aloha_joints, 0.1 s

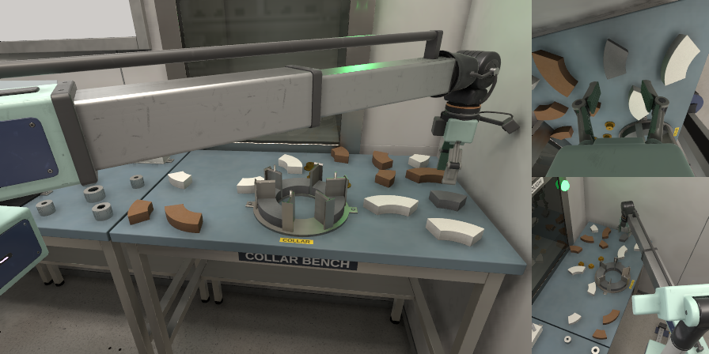R joints -36 90 273 273 0 -91 45, 865 588 850, 0 0 -100, -17 -99 1, 67. Torso joints 585. Base. Camera 563 -109 1174, -15 88 -45, 99 15 -4
[-0.625, 1.574, 0.273, 0.273, -0.001, -1.580, 0.791, 0.69, 0.585, 0.000, 0.000, 0.000]

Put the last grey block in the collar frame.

[-0.618, 1.546, 0.283, 0.283, -0.003, -1.544, 0.890, 0.69, 0.585, 0.000, 0.000, 0.000]
